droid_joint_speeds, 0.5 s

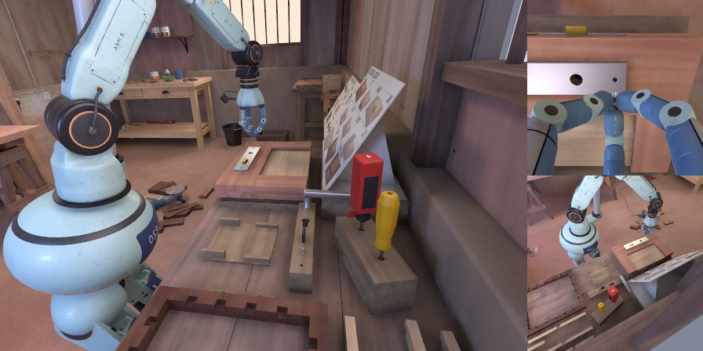R joints -41 23 102 -6 50 0, 357 319 140, -1 0 -100, 71 71 0, 5, tips 0 -11 146, 8 5 146, -10 5 146. Torso joints 273. Base. Camera 333 -657 417, 5 91 -42, 100 -8 -6

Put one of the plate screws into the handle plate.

[0.01, 0.09, 0.04, -0.01, -0.14, 0.01, 1.00, 0.000, 0.000, 0.000, 0.000, 0.000, 0.000, 0.001, 0.003, 0.000, 0.000, 0.000, 0.000, 0.000]
